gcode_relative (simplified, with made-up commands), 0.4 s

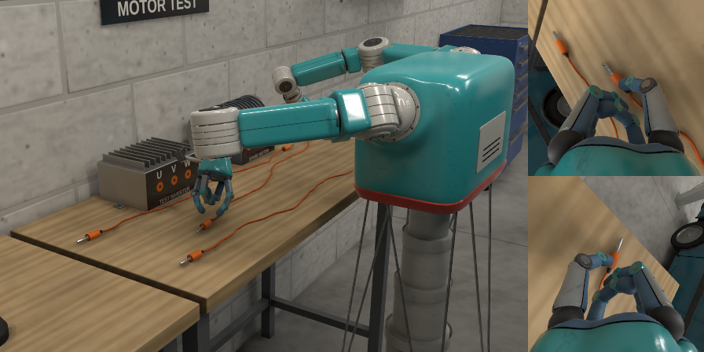R 558 -345 48, -11 -61 -79, -99 4 11, 30, tips 0 -14 121, -12 0 96, 0 30 123, 17 0 76. L 378 398 39, -18 55 -82, 98 13 -12, 30, tips 0 14 121, -12 0 97, 0 -30 123, 17 0 76. Base. Camera -494 1421 600, 54 -77 -34, -82 -58 1

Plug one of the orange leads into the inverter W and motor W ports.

T1 G91 G1 X-6.2 Y-1.6 Z-12.3 A0.0 B0.1 C9.4 S29.8
T2 G91 G1 X2.3 Y4.0 Z-18.3 A0.0 B0.2 C5.0 S30.3
